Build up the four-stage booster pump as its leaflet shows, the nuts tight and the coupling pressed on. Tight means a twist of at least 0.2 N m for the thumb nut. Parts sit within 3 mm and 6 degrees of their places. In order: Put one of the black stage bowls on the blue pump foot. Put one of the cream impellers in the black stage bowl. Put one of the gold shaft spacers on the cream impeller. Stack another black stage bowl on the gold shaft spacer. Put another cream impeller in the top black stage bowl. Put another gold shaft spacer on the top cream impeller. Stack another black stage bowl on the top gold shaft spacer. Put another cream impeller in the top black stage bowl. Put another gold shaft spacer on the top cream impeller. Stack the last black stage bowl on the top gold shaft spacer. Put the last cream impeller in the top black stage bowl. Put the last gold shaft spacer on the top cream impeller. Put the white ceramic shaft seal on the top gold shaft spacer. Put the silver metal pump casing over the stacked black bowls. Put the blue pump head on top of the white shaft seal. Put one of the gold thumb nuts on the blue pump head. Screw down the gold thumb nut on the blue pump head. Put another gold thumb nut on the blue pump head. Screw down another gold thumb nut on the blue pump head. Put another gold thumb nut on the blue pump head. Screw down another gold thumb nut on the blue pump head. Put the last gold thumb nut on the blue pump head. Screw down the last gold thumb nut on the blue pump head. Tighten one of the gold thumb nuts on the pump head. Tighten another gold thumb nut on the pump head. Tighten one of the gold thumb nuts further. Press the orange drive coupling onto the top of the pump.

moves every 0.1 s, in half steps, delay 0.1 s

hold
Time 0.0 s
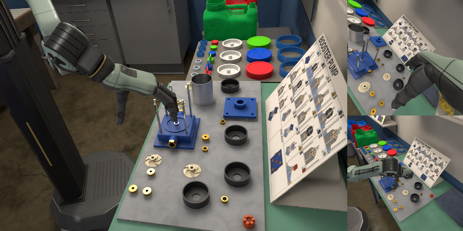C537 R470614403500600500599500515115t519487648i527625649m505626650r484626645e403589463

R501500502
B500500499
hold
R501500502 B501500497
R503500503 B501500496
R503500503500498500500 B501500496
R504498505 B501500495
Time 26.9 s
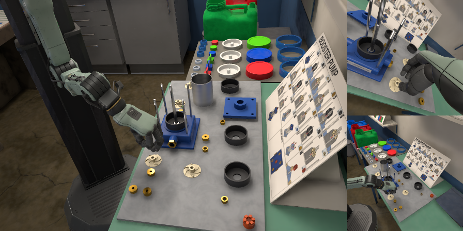C537 R462665428500600500593500464021t519535648i530575650m508576650r487548579e381627501

R500502500t500502500i501499500m500499499
Rt499496501i501503501m500503501r500500501
hold
Ri500501500
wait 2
R500516500500502500500
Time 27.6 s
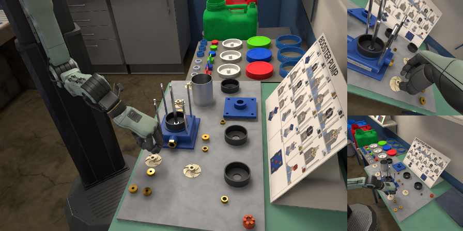C537 R462667428500600500593500464020t520537648i531576650m508576650r487548580e381627501

R500532500500504500500
R500538500500504500500
R499536498500504500500
R499528498
R500520500
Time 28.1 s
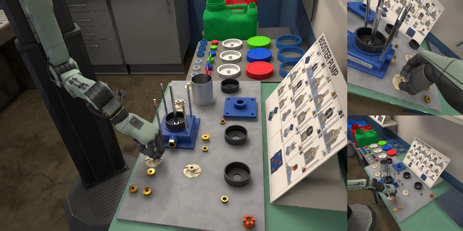C537 R461675428499600500592501461020t520537648i531576650m508576650r487548580e380627503

R501514502
R501510502
hold
R500504500
hold
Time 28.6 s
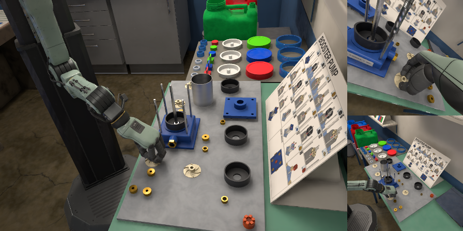C537 R462678428500600500592500461020t519537648i531576650m508576650r487548580e379627503

hold
Rt500503500i500497500m500496500
Rt500504500i500496500m500495500
R500502500t500505500i500496500m500495500
Rt500505500i500496500m500500499
Rt500500499i500501500m500499499
Rt500504499i500499500m500497499r500500499
Rt501506498i499498499m500494499r500500496
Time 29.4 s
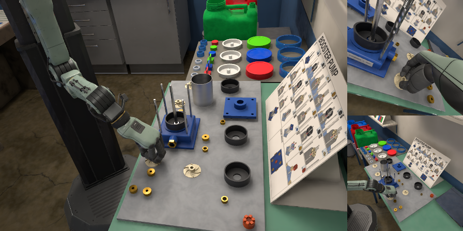C537 R462678428500600500592500461013t520540648i531572650m508574650r487548580e380627503

Ri499497499
Rr500500496
R498494501t500505499m499496499r500500497
R498478501t500504499i500499500r500500497
R500454500t500503499m500498499r500501497
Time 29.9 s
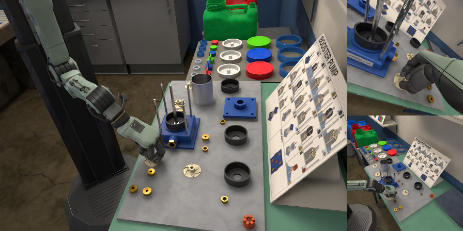C537 R462677428500600500592500461012t520540648i530571650m508572650r487549574e379627503

R501430502
R504414507500498500500r500501500
R510406514
R518402524502498499500
R525404534502496499500r500500501
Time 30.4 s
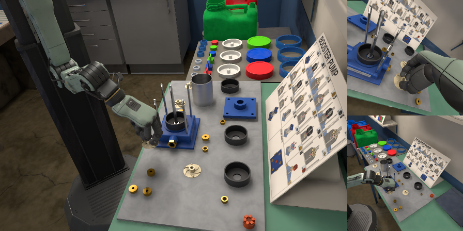C537 R463658430500600499592500462012t520540648i530571650m508572650r487550572e381627500

R529408541t499503500
R531412545501498502500
R534412548501498502500
R537418551502496501500
R540434557
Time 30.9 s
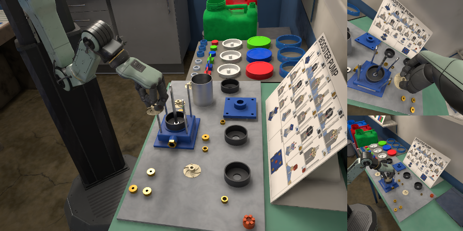C537 R471630443500600499593500464012t519540649i530571650m508572650r487550573e389627494

R542454562502498499500
R540474561
R535490554500496500500
R527498540
R518500526502498499500
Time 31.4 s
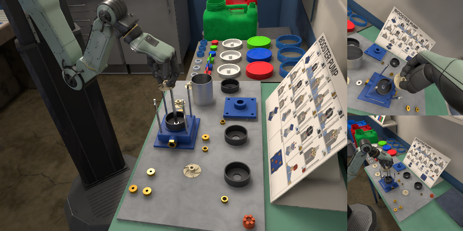C537 R482621459500600499594500467012t519540649i530571650m508572650r487550573e398626491

R510500514502498499500
R504500505
hold
hold
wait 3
Rt501503499i500501500r500500501
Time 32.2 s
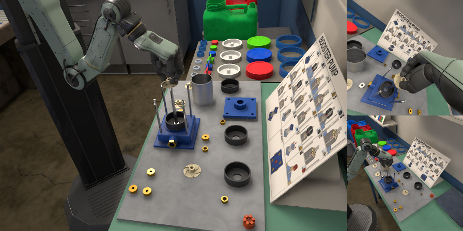C537 R484621461500600500595500468012t519540649i530571650m508572650r487550573e399625492

hold
hold
R502500499500498500500
R504504499500496500500
R501510498
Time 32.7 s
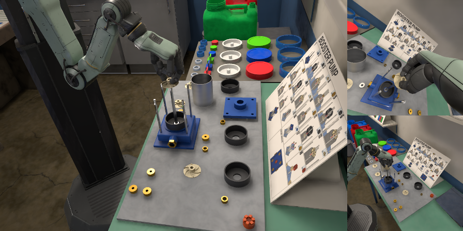C537 R484621461500600500595500468013t520540649i531572650m508572650r487550574e400625492

R499514498
R500516500
R500520500
R498530501
R500538500
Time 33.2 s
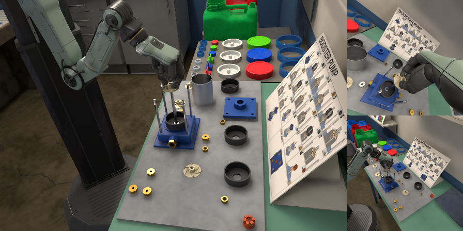C537 R484625461500600500595500469013t520540649i531572650m508572650r487550574e397626493

R500548500
R500554500
R498548501
R500536500
R500536500
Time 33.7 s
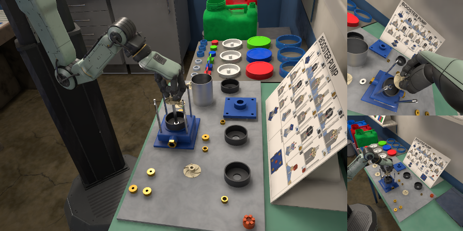C537 R484638461500600500595500469013t520540649i531572650m508572650r487550574e389627497

R500538500
R500546500
R500550500
R501540502
R501526502
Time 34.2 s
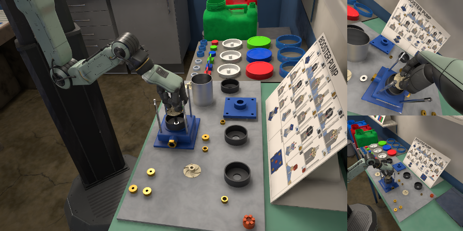C537 R484651461499600500595501469013t520540649i531572650m508572650r487550574e383627500

R500512500
hold
Rt499503499i500499500
hold
Rm500499500
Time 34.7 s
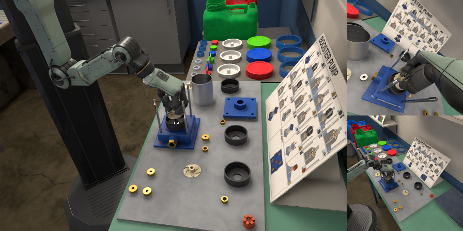C537 R484654461500600500595500469012t520540649i531571650m508572650r487550574e382627500

Rt500501500
Rt501500500i500501500m500501500
Rt501499500i500502500
Rt500499500
Rt500498500i500502500m500501500
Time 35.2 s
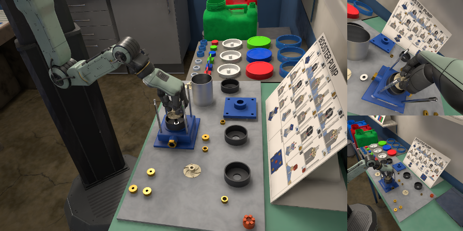C537 R484654461500600500595500469014t520539649i531572650m508573650r487550574e382627500

Rt500498500i500502500m500502500
Rr500499502
R500498500r500499504
R500482500r500499504
R500462500m500500499r500500503
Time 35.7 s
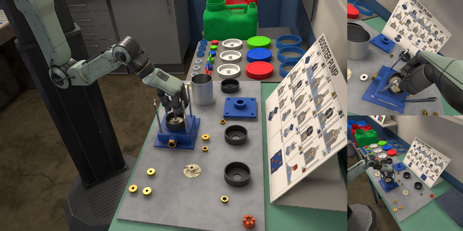C537 R484653461500600500595500469019t520537649i531575650m508575650r487549577e382627500

R500440500r500500502
R501420498
R503410491
R508414479
R522446449
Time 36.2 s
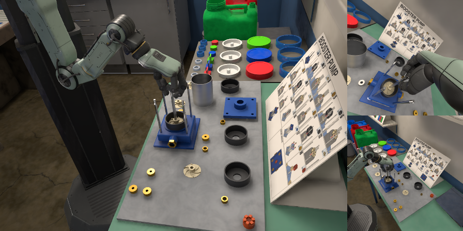C537 R485633460501600499595499469019t520537649i531575650m508575649r487549580e390627496

R534482420
R539510409501502502500
R539524409500502500500
R536536414
R533544417499502498500
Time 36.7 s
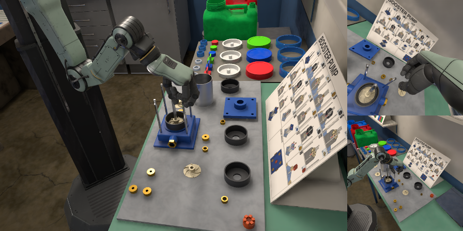C537 R494632438499600501595501469019t520537649i531575650m508575649r487549580e405623484

R533546417
R533548417498502499500
R535550418
R535548418498502499500
R534546419498504499500
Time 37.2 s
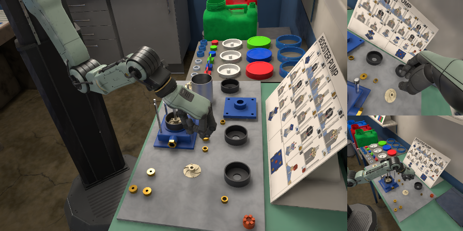C537 R504645415499600501595501468019t520537649i531575650m508575649r487549580e413619473

R534548419
R532548419497502497500
R533546423
R530542428
R528538435498502499500
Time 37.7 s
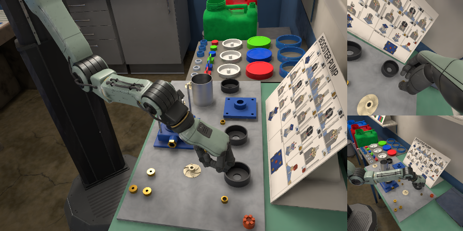C537 R513658392499600501594501466019t520537649i531575650m508575649r487549580e422610460

R521536447498504499500
R515534462
R510528478
R504522493
R500514500
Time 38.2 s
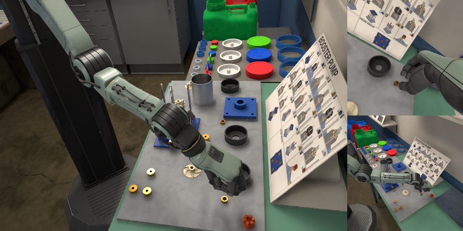C537 R518667381499600501594501465019t520537649i531575650m508575649r487549580e429599449

hold
hold
hold
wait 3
R500516500t500497500i500503500m500503500
R500532500
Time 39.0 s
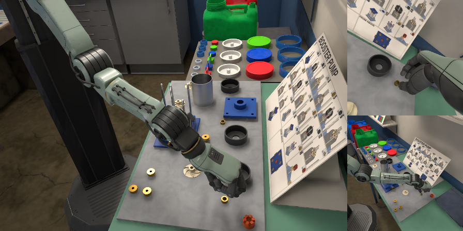C537 R518668381500600500593500465019t520537649i531575650m508575649r487549580e429600449

R498538501
R498536501
R498528501
R500518500
R500514500
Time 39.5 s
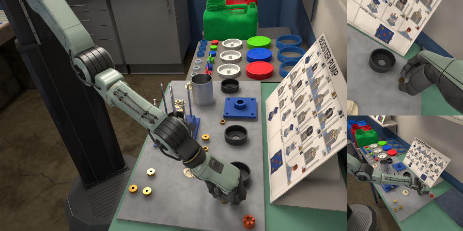C537 R517677381500600500594500465025t520534649i531578650m508578650r487549580e431598448

R500510500
R500506500
hold
hold
R500502500t500504500i500497500m500497500
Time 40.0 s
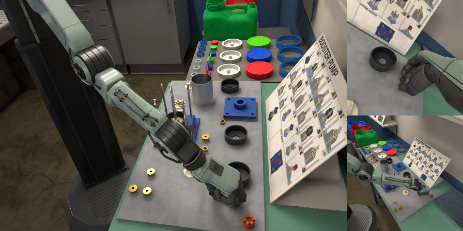C537 R517679381500600500593500464025t520534649i531578650m508578650r487549580e431596447

Rt500506500i500495500m500496500
Ri500495500m500495500
R500502500t499507499i500495500m500495500
Rt500506499i500495500m500495500
Rt500505500
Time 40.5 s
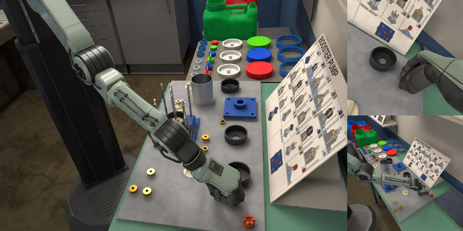C537 R517679381500600500593500465014t520538649i531572650m508572650r487549580e431597447

Rt500503499i500499499m500500499
Rt500507498i499498499m499499499r500500497
R500500500r500500496
R500486500i499497499m500497499
R499470502t500504499r500500497
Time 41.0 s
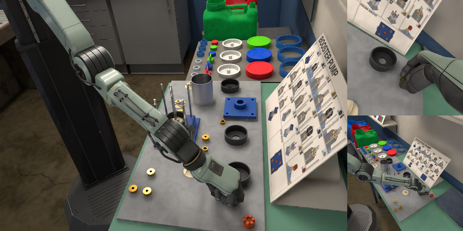C537 R517679381500600500593500464011t520541648i530571650m508571649r487549576e431597447

R494460514i500497499r500500497
R490454528r500500497
R486452538m500498500r500501497
R481454546502502499500t500503499
R477458553
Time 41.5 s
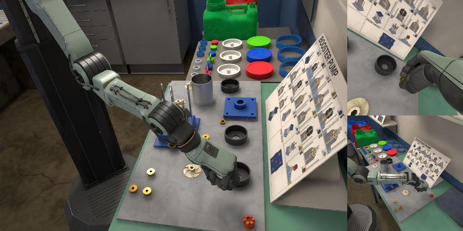C537 R515667388500600499593499464010t520541648i531570650m508571650r487549572e425605455

R475454562
R473448569
R470446572
R469444575
R469442576
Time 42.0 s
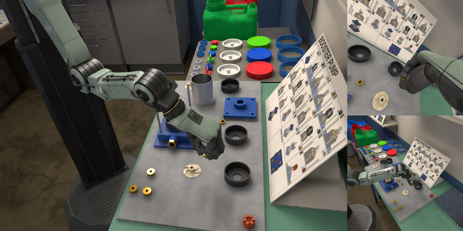C537 R507653406501600499593499463011t520540648i531570650m508570650r487550571e416616468

R469442575
R469442576
R469442576
R469444576
R469442575
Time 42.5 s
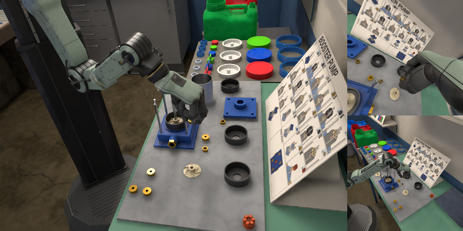C537 R498636427501600499593499463011t520540648i531570650m508570650r487550571e409621479

R469446576501502504500i500499500m500498499r500500501
R468452581
R468464581502500501500
R469478576
R474488565
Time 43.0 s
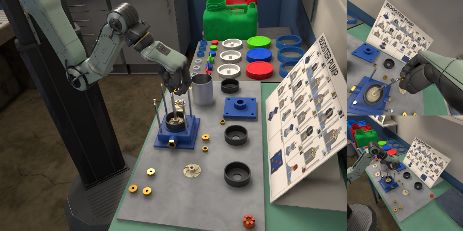C537 R489624449501600499593499462011t520540648i531570650m508570650r487550572e404624487

R479496553
R485500540
R489502526
R494500514
R497500505
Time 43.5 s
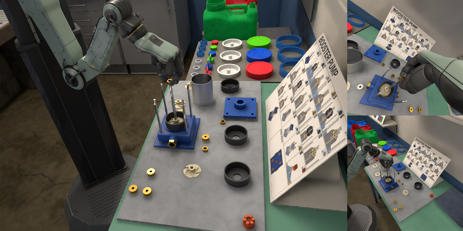C537 R484623461500600500593500462011t520540648i531570650m508570650r487550572e398626493

hold
Rr500500501
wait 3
R502502499
R504504499
R502510499
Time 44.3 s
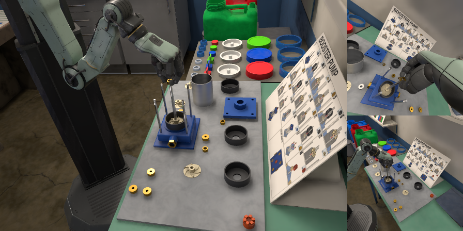C537 R484623461500600500593500463011t520540648i531570650m508570650r487550573e398626493

R500514500
R500516500
R500516500
R500524500
R500534500
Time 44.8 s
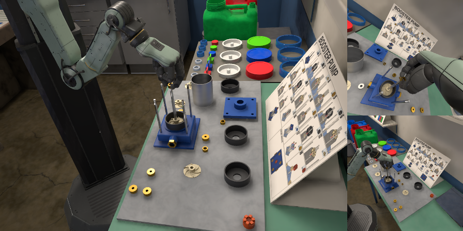C537 R484627461500600500593500463011t520540648i531570650m508570650r487550573e396626494

R500548500
R500560500
R498566501
R498564501
R500558500i499498499
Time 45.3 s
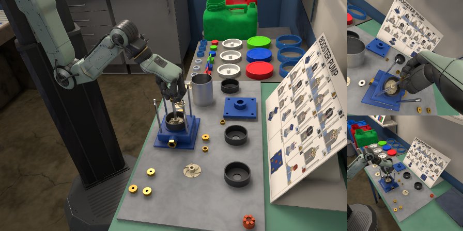C537 R484641461500600500593501463011t520540648i531570650m508570650r487550573e387627498

R500550500
R500538500r500500499
R500524500
R500510500
hold
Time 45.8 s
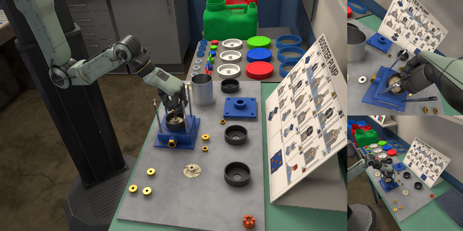C537 R484653461500600500593500463011t520540648i531570650m508570650r487550572e382627500

hold
Rt500503500i500499500m500499499
R500494500t500501500
R500480500t500499500i500501500m500501500
R500464500
R500440500i500501500m500501501
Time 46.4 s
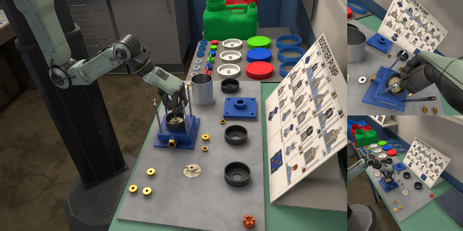C537 R484652461500600500593500463012t520539649i531570650m508570649r487550572e382627500

R502418499t500499500i500501500m500501500
R508410491t500495500i500506500m500506500r500499503
R516414478t500492500i500509500m500509500r500499505
R538444453t500490500i500512500m500512500r500499506
R555478429t500489500i500512500m500511500
